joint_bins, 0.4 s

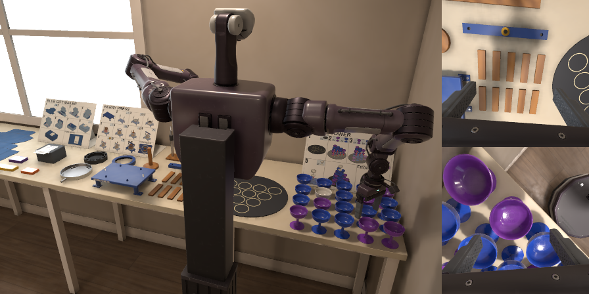R joints 42 97 -76 106 -56 -3 48, 300 -497 128, 0 0 -100, -76 64 0, 96. L joints 115 49 -131 85 -70 18 123, 533 352 265, 0 0 -100, 0 -100 0, 110. Torso joints 915. Base. Camera -888 -314 877, 86 30 -41, 33 -94 -1

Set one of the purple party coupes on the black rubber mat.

125 126 126 119 131 131 121 223 128 127 128 127 128 128 128 255 128 128 128 128
